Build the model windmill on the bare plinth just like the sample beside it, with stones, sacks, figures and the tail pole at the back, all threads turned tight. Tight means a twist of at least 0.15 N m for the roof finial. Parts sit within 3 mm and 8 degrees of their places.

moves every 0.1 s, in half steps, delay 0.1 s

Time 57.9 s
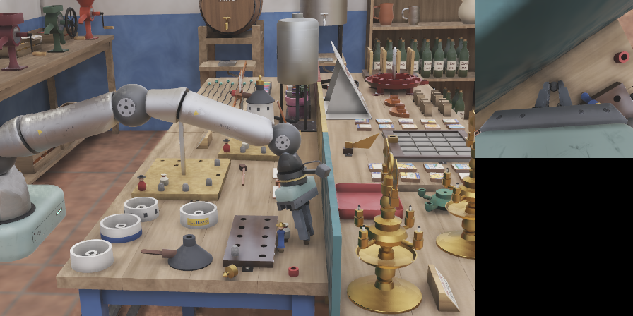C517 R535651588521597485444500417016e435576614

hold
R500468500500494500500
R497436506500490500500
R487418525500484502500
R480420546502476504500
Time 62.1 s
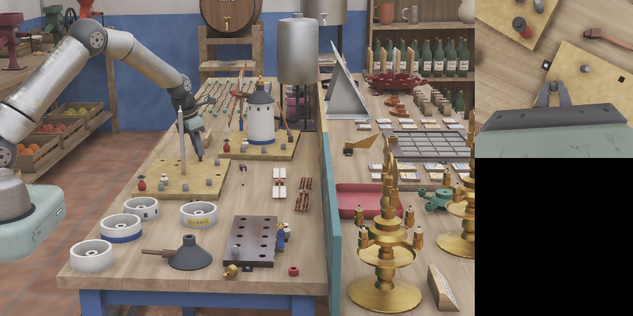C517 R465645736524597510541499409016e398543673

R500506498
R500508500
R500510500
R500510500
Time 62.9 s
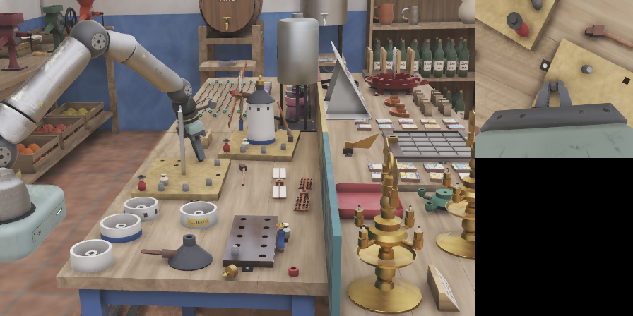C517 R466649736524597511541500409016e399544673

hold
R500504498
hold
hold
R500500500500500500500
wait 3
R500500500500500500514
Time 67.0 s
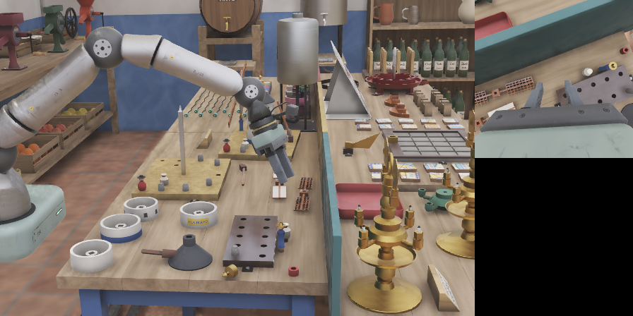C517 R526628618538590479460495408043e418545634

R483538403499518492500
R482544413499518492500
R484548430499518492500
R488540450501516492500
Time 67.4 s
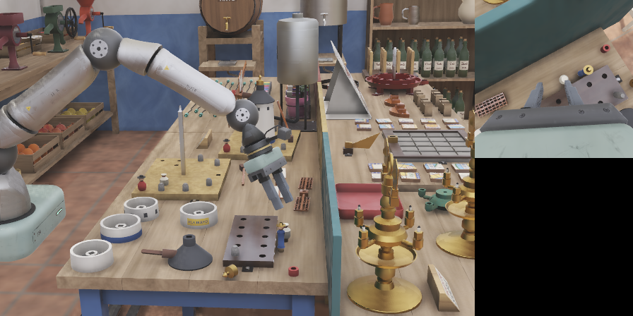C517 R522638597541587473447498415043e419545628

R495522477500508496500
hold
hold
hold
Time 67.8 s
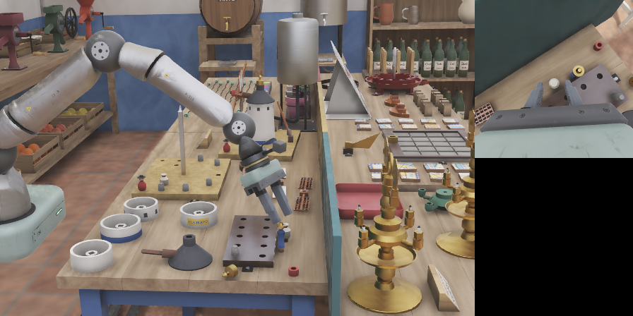C517 R521641594541587472444500417043e420546628

hold
R502514498
R504526497
R507534495
R507534495
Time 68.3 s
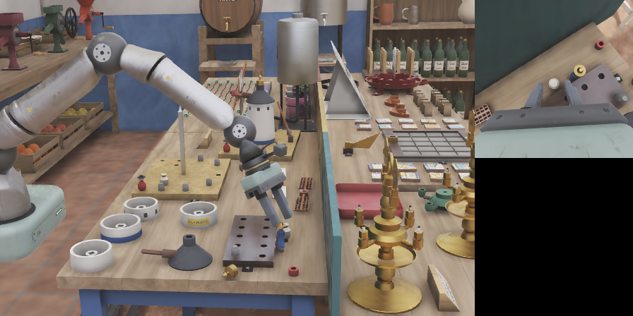C517 R522644593541587472444500417043e421548628

R506530497
R504522497
R502510498
hold
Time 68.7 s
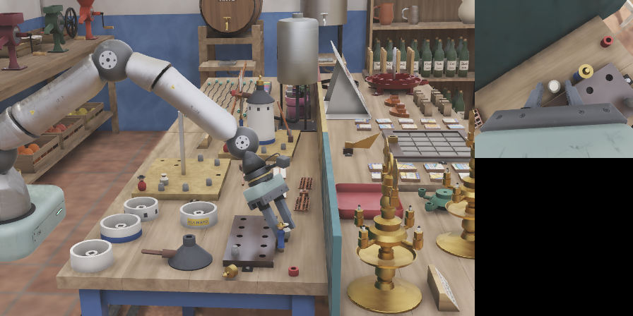C517 R523650592541587472444500417043e424552627

R500500500500500500460
R500500500500500500460
R500500500500500500463
hold
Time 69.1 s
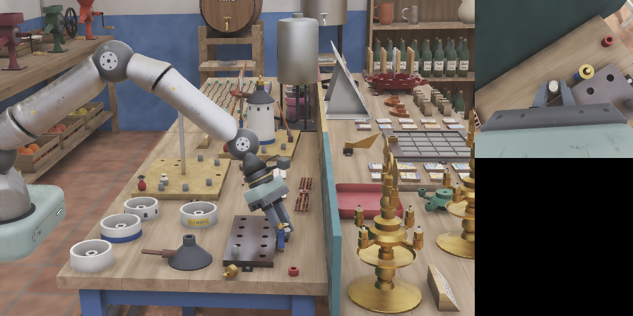C517 R523651592541587472444500417024e424552627

hold
hold
R494470503500496500500
R483440508502492502500
R455432519502486504500
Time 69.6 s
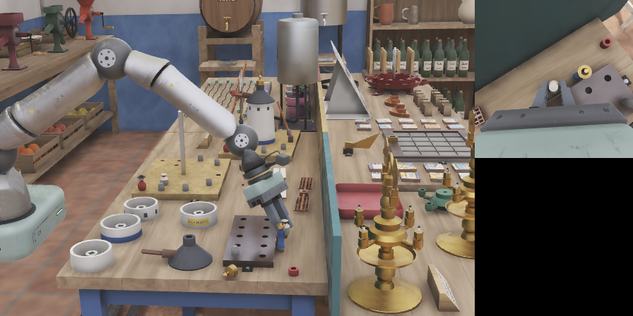C517 R521644593542587473446500416024e421547626

R432446532502482504500
R418452545502480504500
R417458551502482504500
R419466557502484504500
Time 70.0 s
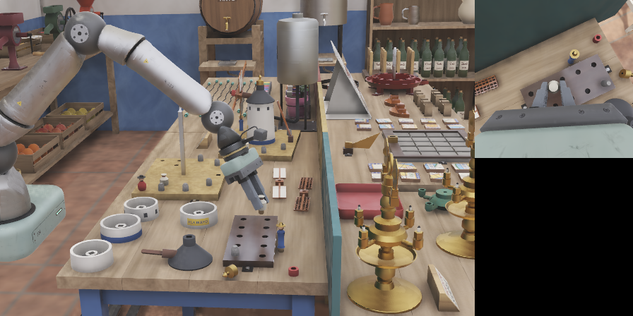C517 R507634600543588479457499410024e410535626

R420470561502484504500
R420472565500484504500
R423476571500486502500
R427480576502486502500
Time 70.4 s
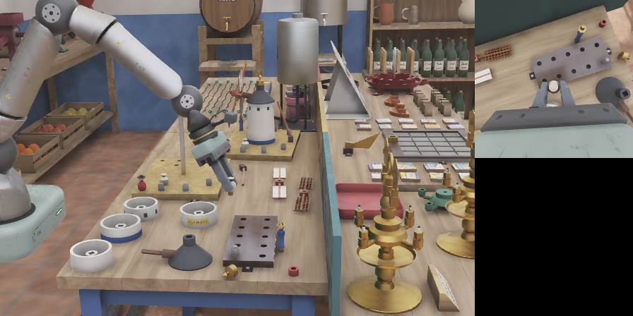C517 R489628614543589485468499405024e393523629

R430482576502484502500
R432484579502484502500
R436486583500486502500
R439490585500486502500
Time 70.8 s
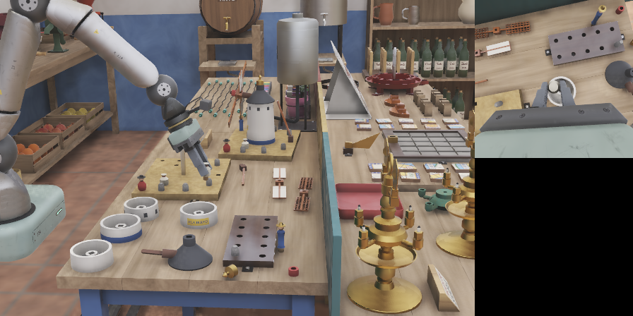C517 R474624631544589490480500402024e379516632

R443492588502486502500
R447494590502486500500
R448498595502484500500
R452502597500484500500
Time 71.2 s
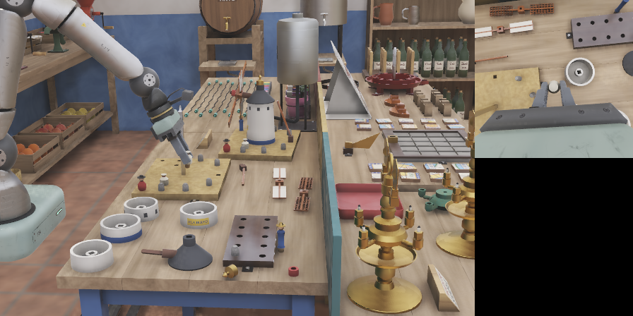C517 R460622654544590496492500400024e367513634

R458502598500486500500
R460506600502486500500
R464508598502484500500
R470512601500484500500
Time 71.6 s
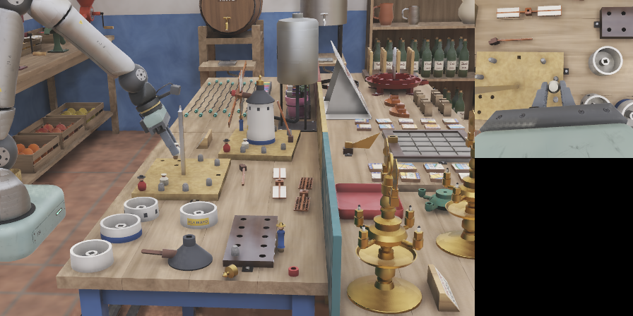C517 R452623673545589501502500400024e365513637

R476514604500486500500
R480518604502486498500
R482520603502484498500
R488522603500484498500
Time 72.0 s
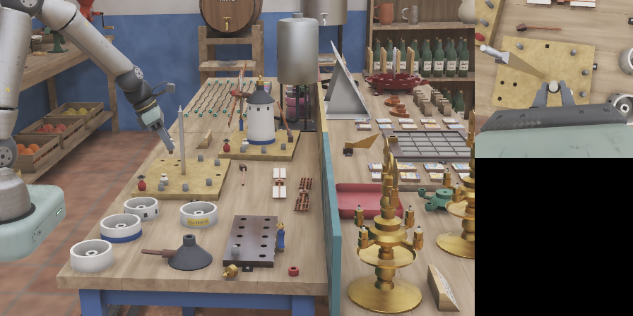C517 R447626696545589506513501401024e368515646

R492526604500484498500
R496530602502484498500
R502534599502484496500
R509540598500482496500
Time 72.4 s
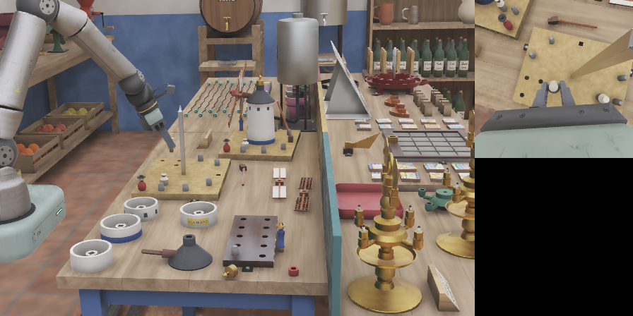C517 R446632718545589512525500403024e373521658

R511544594500480496500
R513546574502482496500
R512542550502484496500
R507526525500488496500
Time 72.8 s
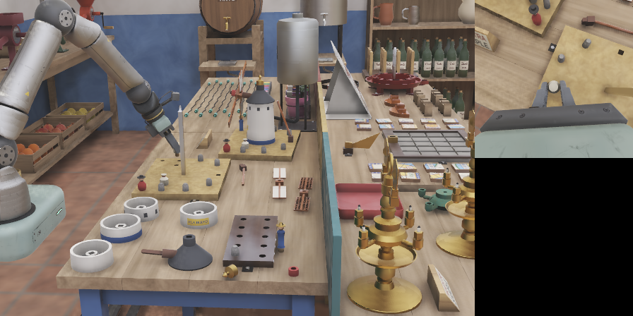C517 R448642736545587518538500407024e379530672

R501508508500496498500
hold
hold
hold
hold
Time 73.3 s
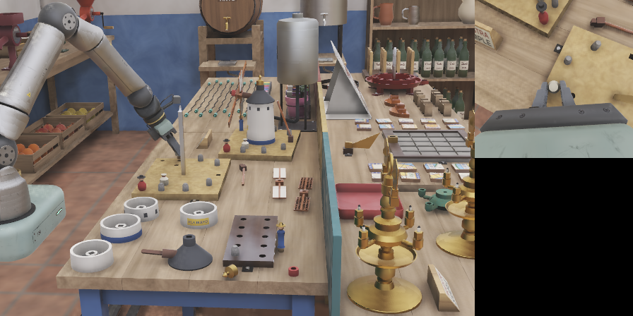C517 R448644738546587520541500409024e380532675

R500502498
R500504498
R500506498
R500508498
R500510500
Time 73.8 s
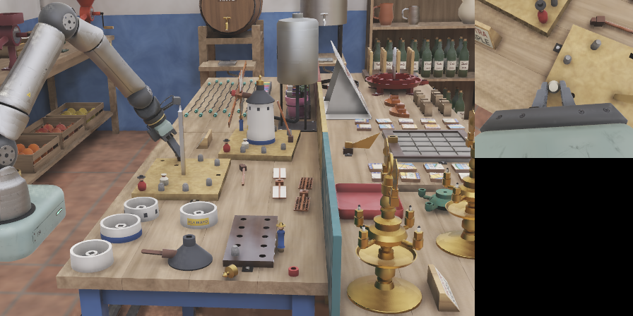C517 R448646738546587520541500409024e380533675

R500510500
R500510500
R500510500
R500510500
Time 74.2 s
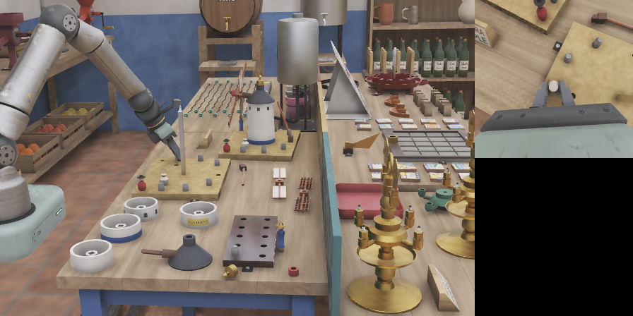C517 R449647738546587520541500409024e380533676

R500510500
R500508500
hold
hold
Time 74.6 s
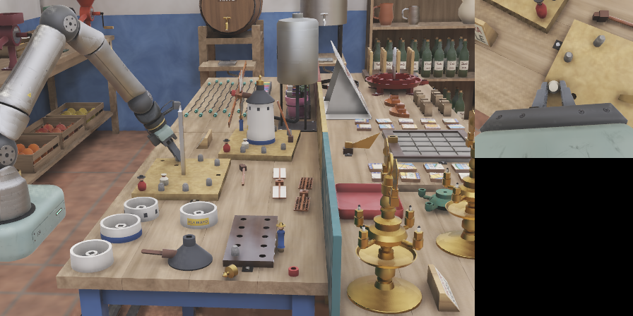C517 R449649738546586520541500409024e380534678

R500500500
hold
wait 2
R500500500500500500513
hold
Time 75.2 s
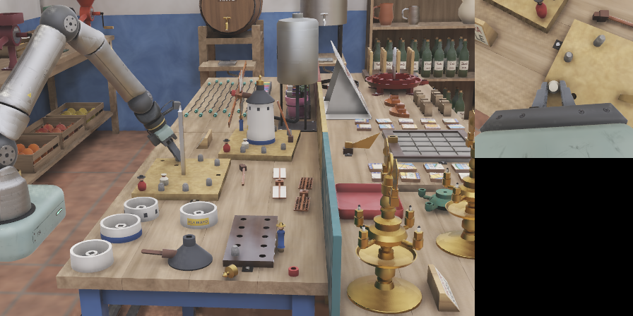C517 R448649738546587520541500409024e380534677

hold
hold
R494490497
R479464491
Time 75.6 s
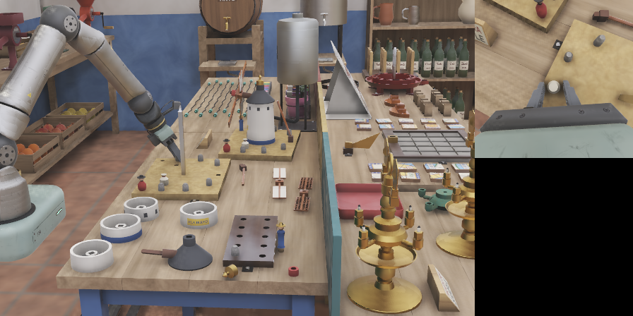C517 R448649738546587520541500409037e380534677

R469442474500504502500
R467444442499510508500
R476456415499516512500
R486468400499516512500
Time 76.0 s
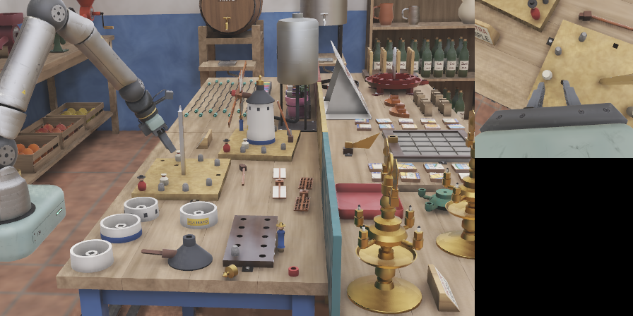C517 R442638729544588518536501407037e376526668

R492478394499514512500
R499484393501514510500
R505486394499512510500
R509488394499512510500
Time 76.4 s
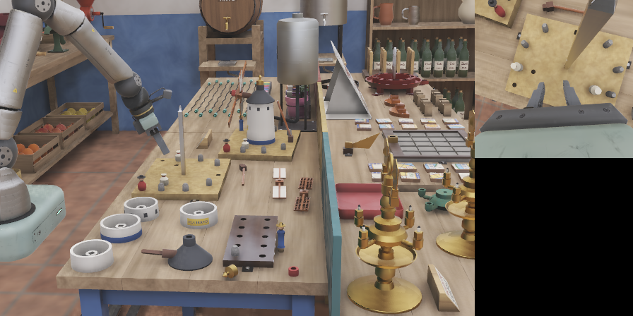C517 R441633706538591513525503403037e372518652

R513490393499512508500
R515492395499510508500
R516494395499510508500
R520496396499512508500
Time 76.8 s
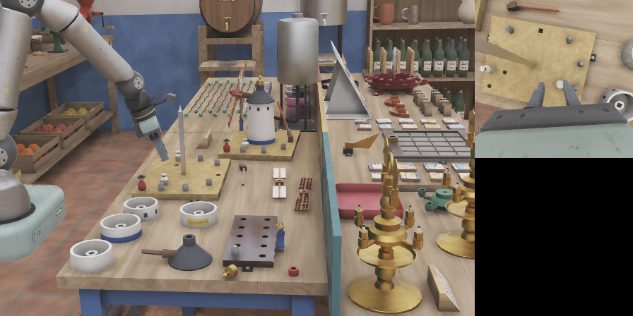C517 R444631680533594510516505401037e369514638

R522496396499512508500
R524496396499510508500
R526498398499510508500
R530500399499510508500
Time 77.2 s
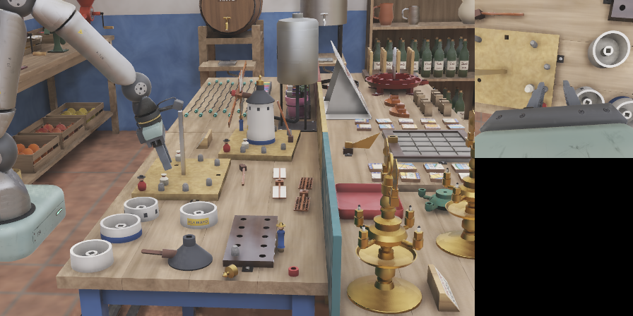C517 R449630659528596507509505401037e369513632

R532500399499510508500
R534500397499510508500
R536502400499510506500
R538504402499510506500
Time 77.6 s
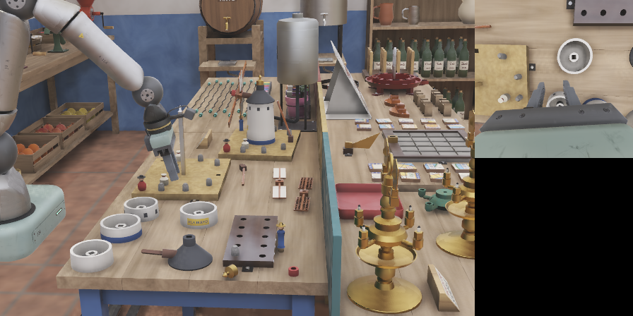C517 R456630637523597505501505400037e373514627

R538506402499510508500
R542506402499510508500
R544506404497510506500
R546508405497510506500
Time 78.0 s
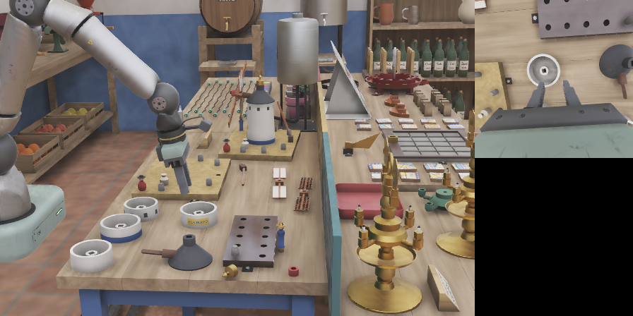C517 R465631615518598503493505400037e382517621

R548512405499510508500
R549514407499512508500
R551514409499512508500
R553516412499512508500
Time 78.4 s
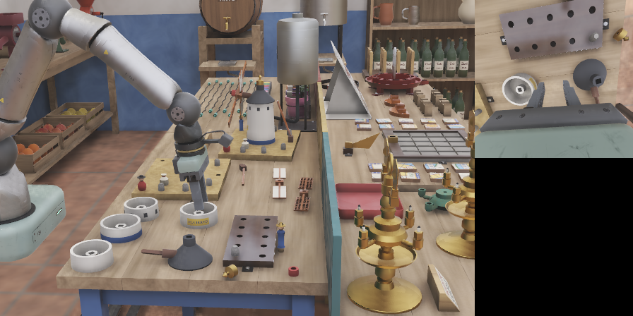C517 R477634592511599501483503401037e397526612

R555520412499512508500
R558524416499514508500
R555530424499514510500
R545538441499516510500
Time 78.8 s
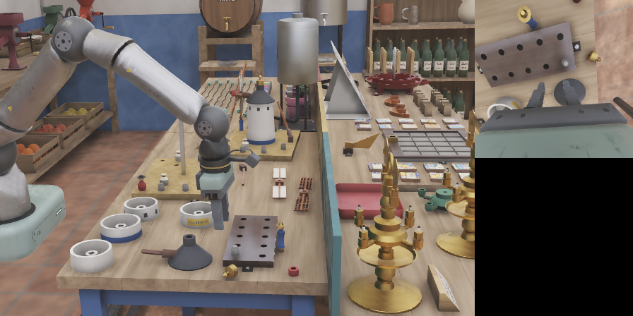C517 R488638576505600500475502403037e408536606

R533536462499514508500
R516520482
hold
hold
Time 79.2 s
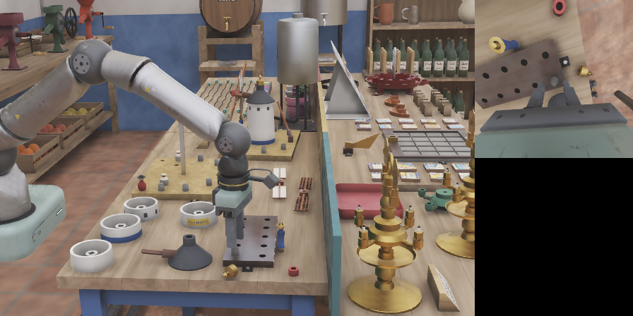C517 R493644569500600500467500405037e418548601

hold
R500516502
R500530502500502500500
R500534500
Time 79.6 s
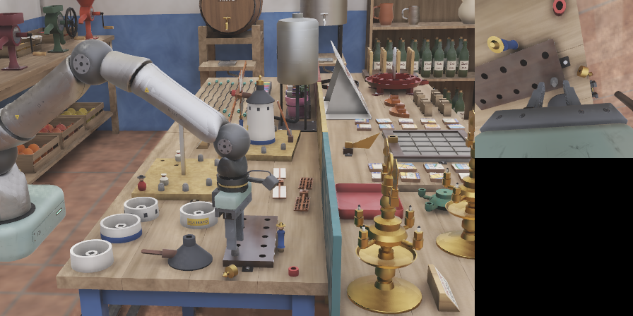C517 R493646569500600500467500406037e418548601

R498526500
R498514500
hold
hold
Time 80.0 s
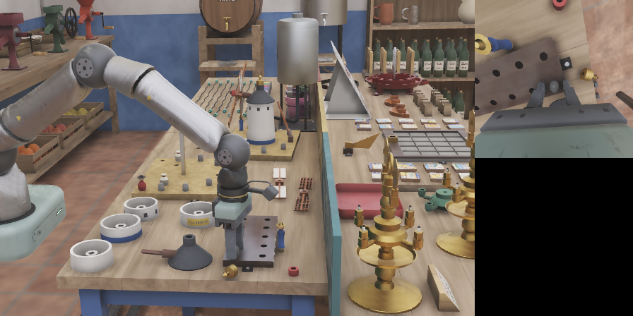C517 R493651569500600500467500406037e419550600

R500500500500500500463
hold
hold
hold
hold
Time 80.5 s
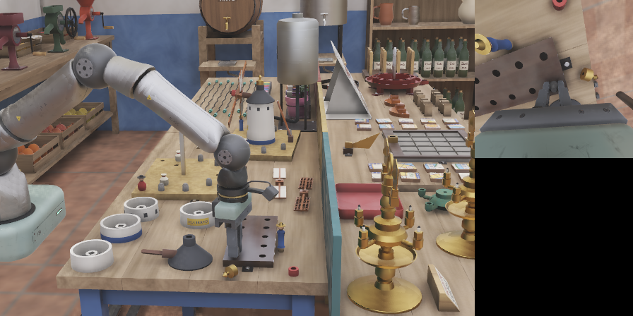C517 R493651569500600500467500406016e419550600

hold
R505468505500496500500
R512436516500492500500
R524424539500488500500
R535428559500484502500
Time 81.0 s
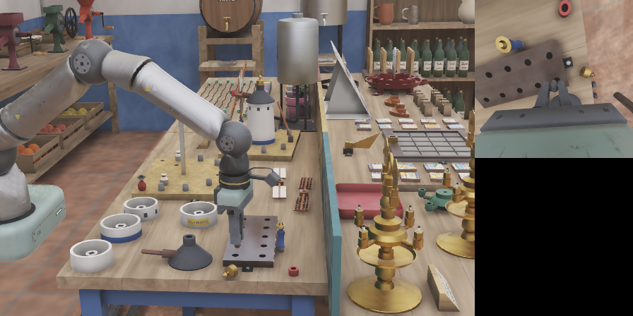C517 R495642571500600500470500405016e418548602

R540432571500484502500
R539436577500486500500
R537442581500486500500
R534446585500486500500
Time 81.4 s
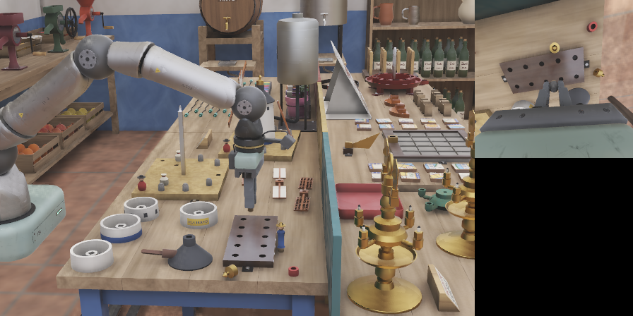C517 R503627587500600500482500402016e418546608

R530450588500486500500
R525452592500486500500
R521454595502486500500
R516458599502488500500
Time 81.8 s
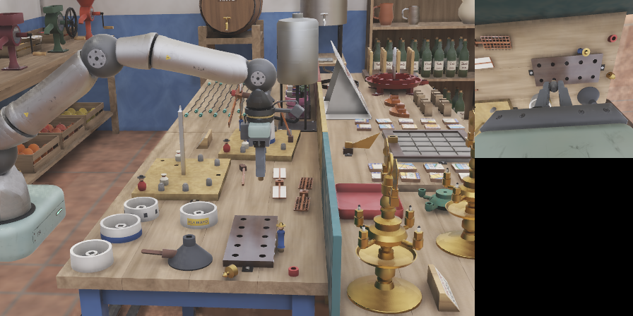C517 R510616607500600499493499400016e420547616

R512464598500488500500
R508468602500486500500
R502472603500486500500
R496476602500486500500
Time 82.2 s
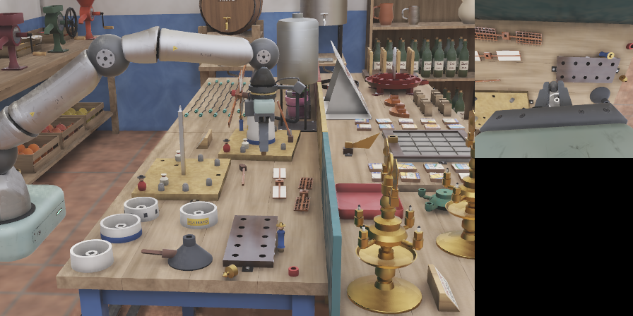C517 R512608629499600500503500400016e422548626

R490482604500486500500
R485486605500486500500
R480492604500484500500
R474498602502484500500
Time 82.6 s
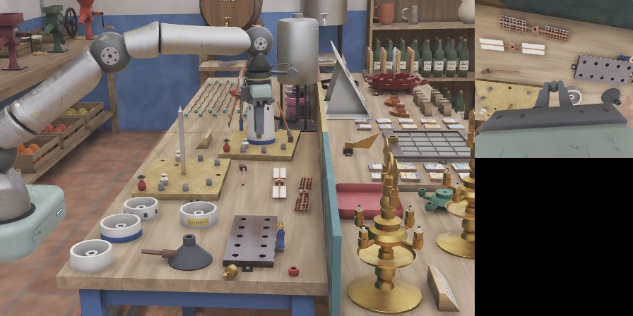C517 R509604652500600499513499401016e421548636

R466502601502486500500
R462506600500486500500
R456512598500486500500
R453520593500486500500
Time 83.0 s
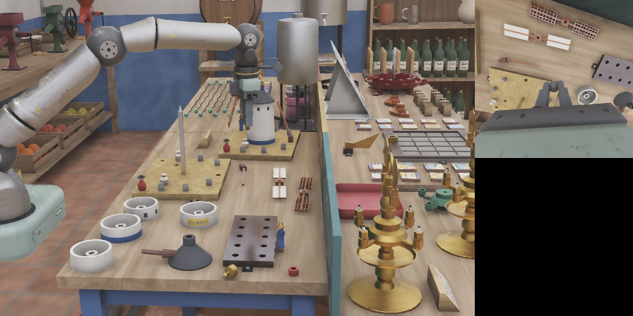C517 R501605674500600500525500403016e417546645

R447522588500486500500
R443528586500486500500
R440532581500486500500
R436536577500486500500
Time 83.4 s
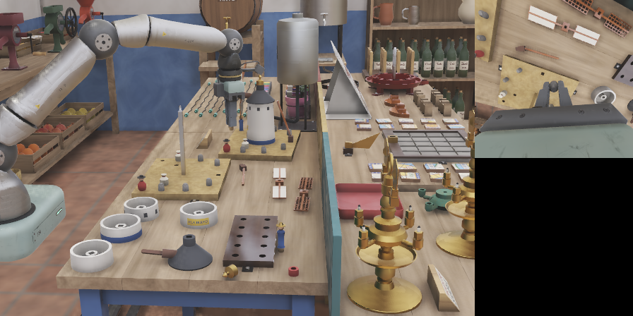C517 R490611694500600499535499406016e411542653

R435540573500486500500
R431544568502486500500
R430548564502486500500
R428552560500486500500
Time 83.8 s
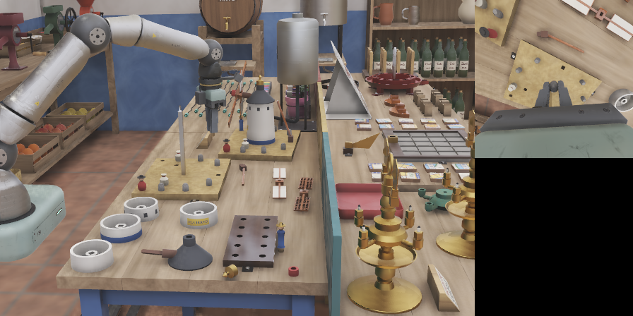C517 R475620710500600500545500411016e404539658

R427554554500488500500
R426558550500488500500
R426562544500486500500
R429566538500484500500
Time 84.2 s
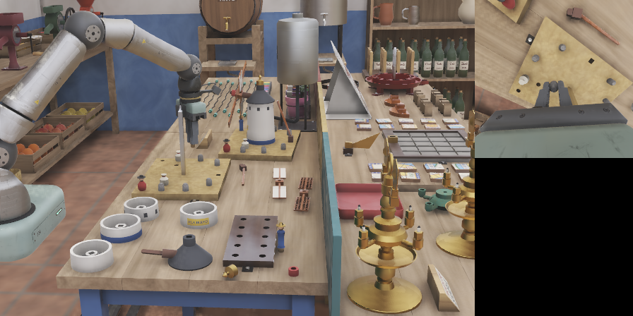C517 R459633722500600500554500416016e399537664

R440560527500484500500
R458552517500486502500
R479532510
R494510503502498500500
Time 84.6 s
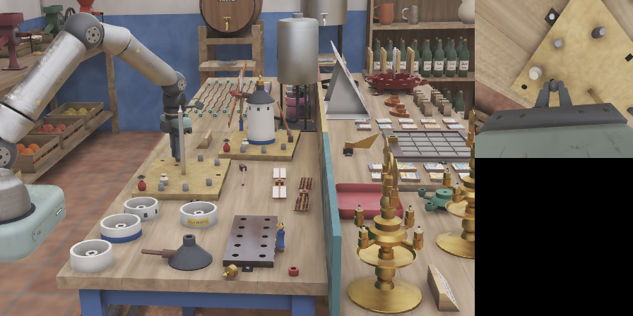C517 R447645727500600499562500422016e397539668

hold
R500500498500500500500
hold
R500500500
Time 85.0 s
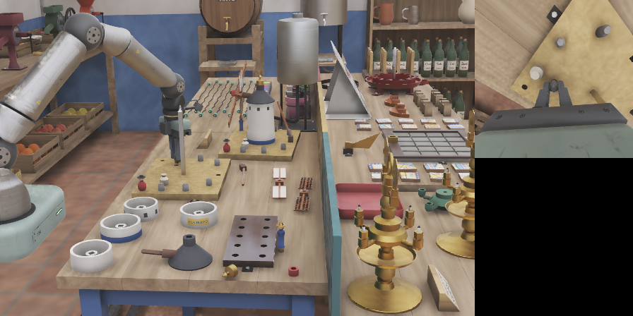C517 R447646727500600500563500422016e397539668

R500500500
R498504498500500498500
R496506498
R498508498
R500510500
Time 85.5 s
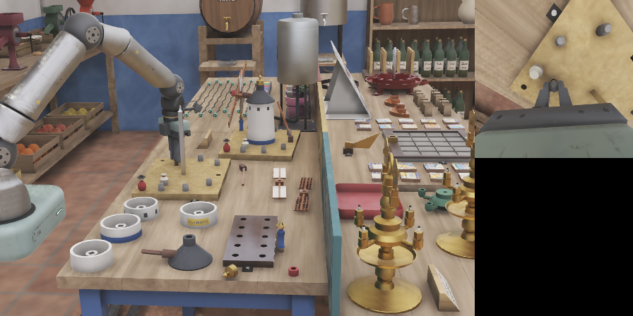C517 R446646727501600500563500422016e397539668

R500510500
R500510500
R500510500
R500510500
